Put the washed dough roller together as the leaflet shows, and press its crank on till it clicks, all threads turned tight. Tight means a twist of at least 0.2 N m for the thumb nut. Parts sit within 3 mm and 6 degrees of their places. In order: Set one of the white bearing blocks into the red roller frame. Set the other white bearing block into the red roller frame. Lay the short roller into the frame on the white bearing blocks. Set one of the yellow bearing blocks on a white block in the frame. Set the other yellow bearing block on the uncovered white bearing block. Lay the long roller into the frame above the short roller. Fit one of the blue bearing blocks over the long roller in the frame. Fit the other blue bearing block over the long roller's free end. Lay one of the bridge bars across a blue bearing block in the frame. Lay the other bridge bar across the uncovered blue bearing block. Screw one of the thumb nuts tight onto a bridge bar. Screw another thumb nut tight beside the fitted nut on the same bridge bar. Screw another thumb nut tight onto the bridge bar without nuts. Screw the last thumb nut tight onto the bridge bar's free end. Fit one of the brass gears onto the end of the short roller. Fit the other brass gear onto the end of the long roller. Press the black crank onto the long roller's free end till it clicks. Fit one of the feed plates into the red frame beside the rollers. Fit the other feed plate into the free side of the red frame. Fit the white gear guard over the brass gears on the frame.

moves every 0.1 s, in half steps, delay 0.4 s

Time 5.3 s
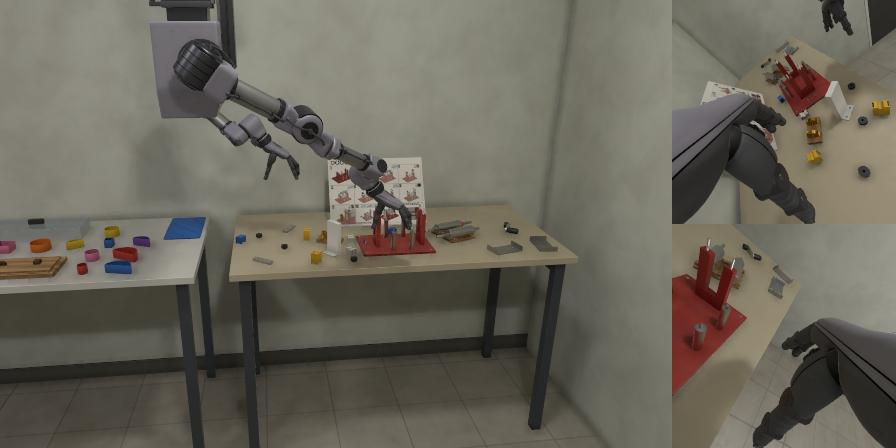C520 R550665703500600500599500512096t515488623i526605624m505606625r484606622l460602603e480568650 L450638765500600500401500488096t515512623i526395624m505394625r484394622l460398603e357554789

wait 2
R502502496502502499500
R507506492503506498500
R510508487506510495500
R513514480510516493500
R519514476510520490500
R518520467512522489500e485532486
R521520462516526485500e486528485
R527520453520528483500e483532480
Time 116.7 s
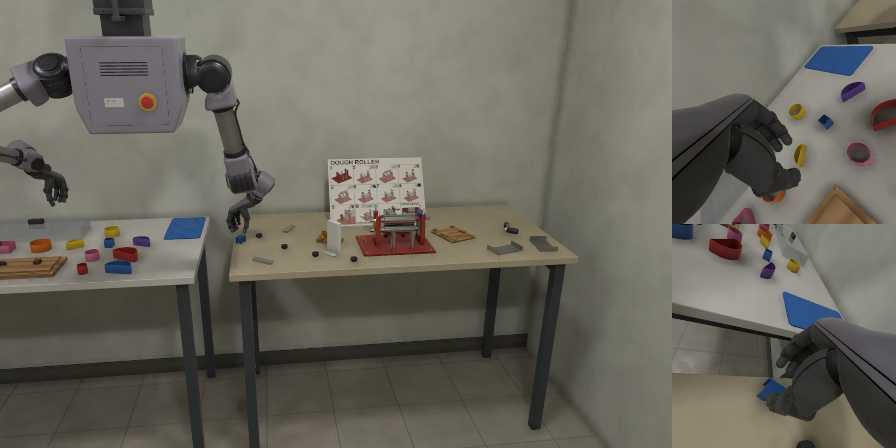C520 R407691763496599490406500535034t515523624i523572625m505572625r487571622l467572609e426618687 L255648720500600501477501403031t515476624i523430625m505430625r487430621l467429609e230569623

R502500500
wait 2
R500514500
R500526500
R500530500
R500526500
R500524498
R500518500
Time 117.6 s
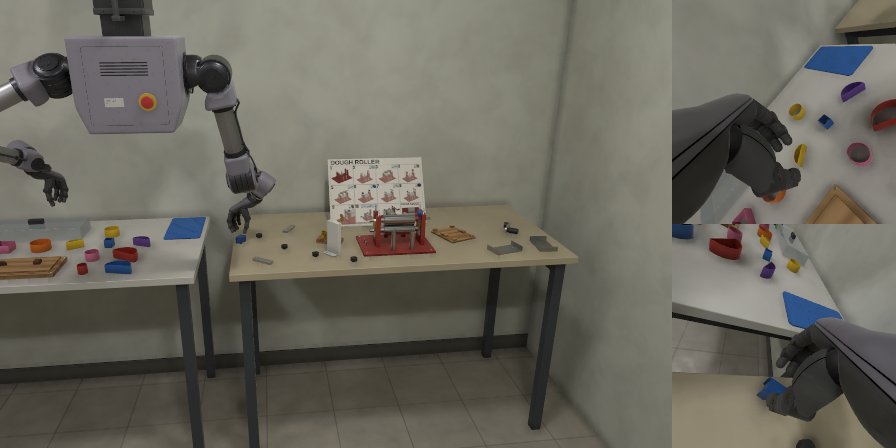C520 R407692763496599490406500535034t515523624i523572625m505572625r487571622l467572609e426618687 L255648720500600501477501403031t515476624i523430625m505430625r487430621l467429609e230569623

R500508500
hold
hold
hold
Rt500502500i500499500m500499500r500497500l500498500
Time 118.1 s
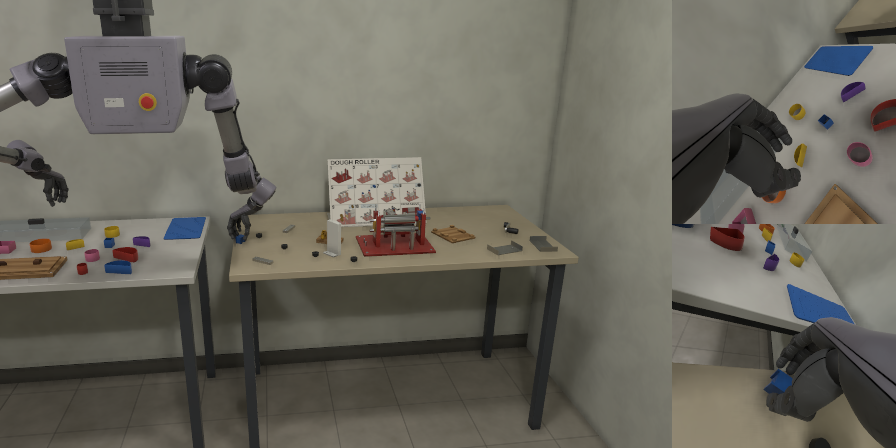C520 R407699763496599490406500535034t515523624i523572625m505572625r487571622l467572609e425617690 L255648720500600501477501403031t515476624i523430625m505430625r487430621l467429609e230569623

Rt500506500i500495500m500496500r501494500l501495500
Rm500492500l501495500
Rt500505500i500496500m500496500r500494500l501495500
Rt500504500i500496500m500496500l501496500
Ri500496500m500497500l501497500
Rt500503499i500499500m500499500r500498499l501496500
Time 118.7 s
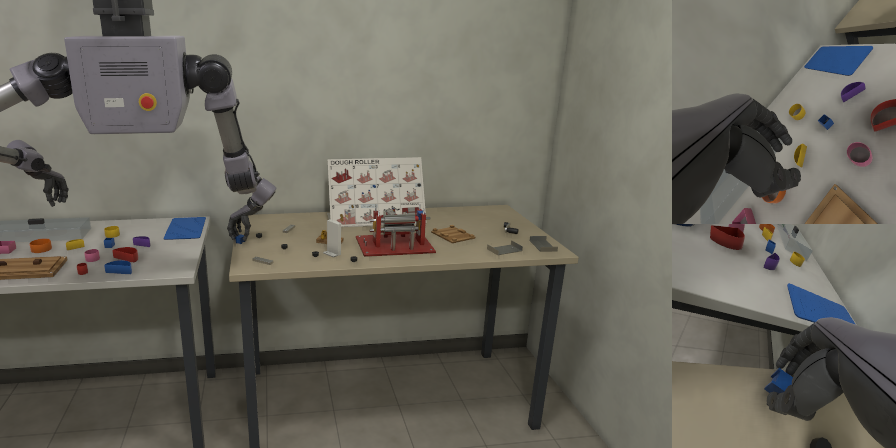C520 R407699763496599490406500535030t515525625i523570625m505570625r487568622l467570609e425618690 L255648720500600501477501403031t515476624i523430625m505430625r487430621l467429609e230569623

Rt501508498i500498499
Rt501510497i500497499m500499499
R500496500t501510497i500494498m500497499
R500492500l500499500
R500486500
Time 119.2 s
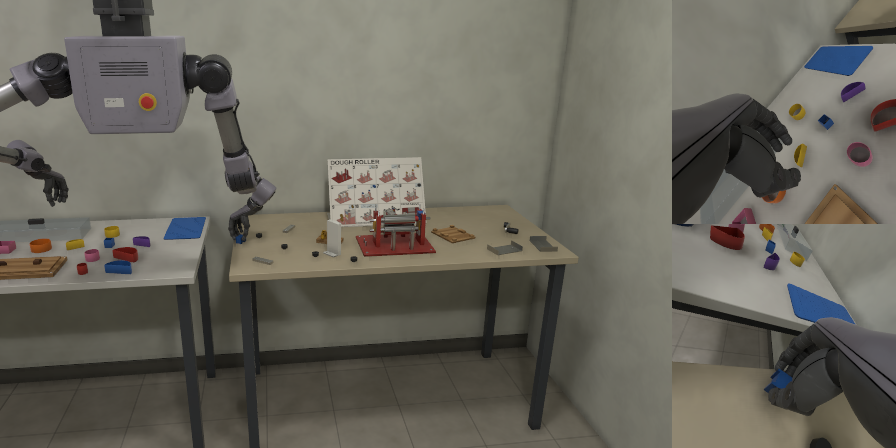C520 R407699763496599490406500535021t515529625i522565626m505564625r488562622l469563609e425618690 L255648720500600501477501403031t515476624i523430625m505430625r487430621l467429609e230569623

R500478500t500509498
R500470500
R500468500
R500478500
R500490500
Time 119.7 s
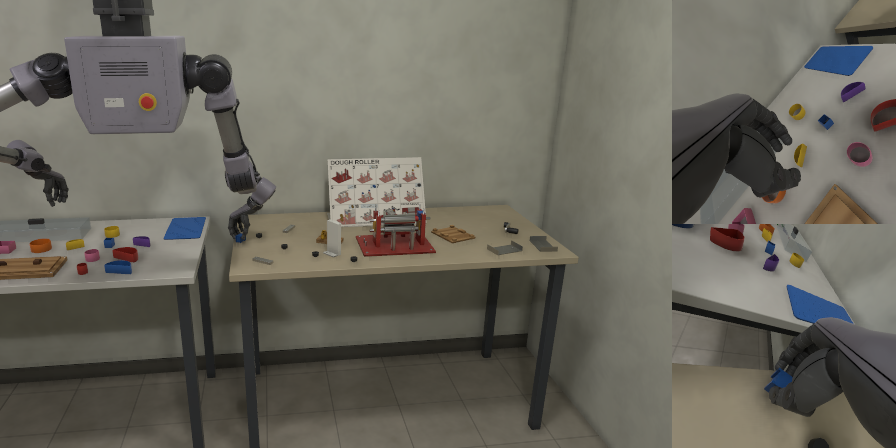C520 R407698763496599490406500535019t515531624i522565625m505564625r488562622l469561609e425618689 L255648720500600501477501403031t515476624i523430625m505430625r487430621l467429609e230569623

hold
hold
R514482500500506500500
R532462502500512500500
R566454500500524500500
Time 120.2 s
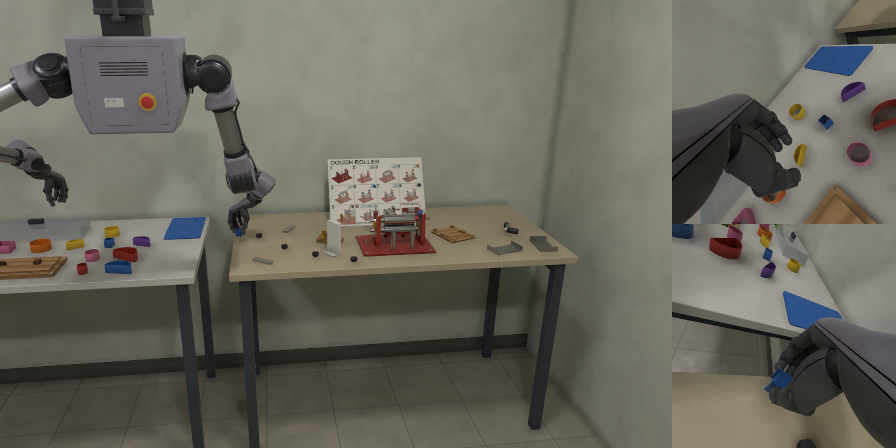C520 R407692763497599490406500535019t515531624i522565625m505564625r488563622l469561609e426618686 L255648720500600501477501403031t515476624i523430625m505430625r487430621l467429609e230569623

R591454498500534500500
R607460496500544500500
R611462499500550500500
R613466499500556500500
R611468497500560500500
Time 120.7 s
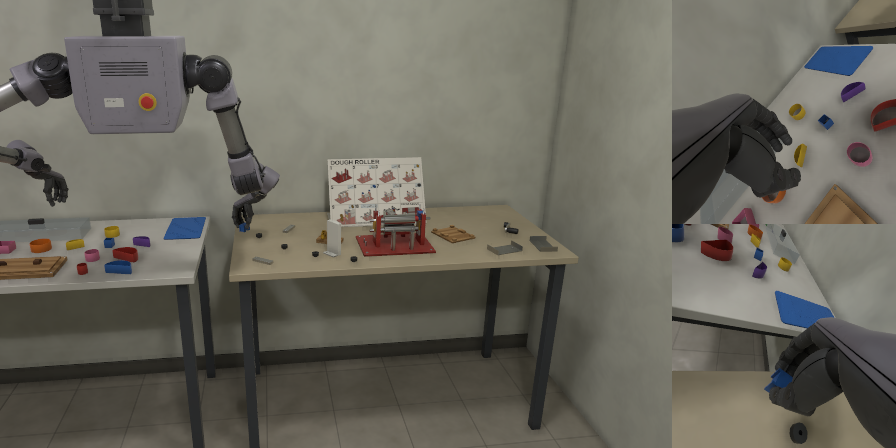C520 R413685763496599491410500543019t515531624i522565625m505564625r488563622l469561609e433618682 L254648720500600501477501403031t515476624i523430625m505430625r487430621l467429609e230569623

R609472494500564500500
R607472496502568500500
R607472496502570500500
R603474496500568500500
R601476496500568498500
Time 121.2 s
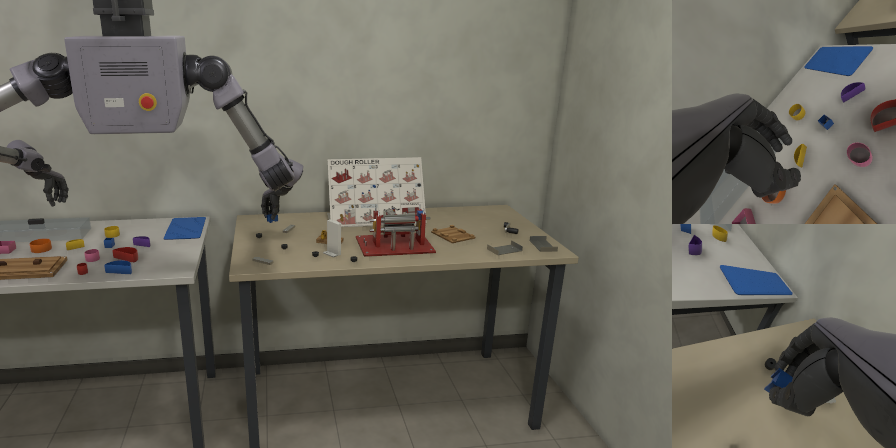C520 R442676763492599493438501578019t515531624i522565625m505564625r488563622l469561609e458608670 L255648720500600501477501403031t515476624i523430625m505430625r487430621l467429609e230569623

R599478495500568498500
R599478493500568498500
R601478496500568498500
R601478496500568498500
R605478494500570498500
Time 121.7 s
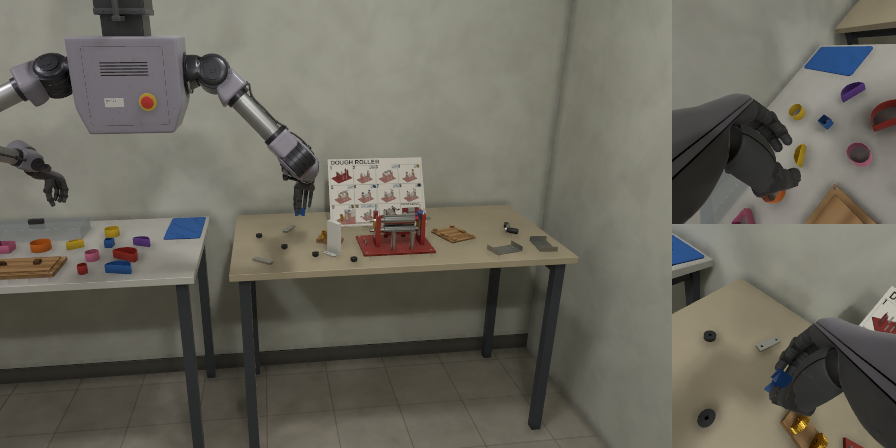C520 R468669762489599499493501600019t515531624i522565625m505564625r488563622l469561609e474596661 L255648720500600501477501403031t515476624i523430625m505430625r487430621l467429609e230569623

R608478492500570498500
R612478491500570498500
R614478491500566498500
R614478491498562498500
R614480491498556498500
